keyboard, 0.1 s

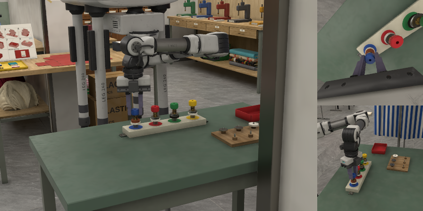R -91 418 1439, 1 100 0, 100 -1 2, 26. Base. Camera 500, -1 27 96, 100 3 0

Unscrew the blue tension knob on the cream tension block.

> q12 x10
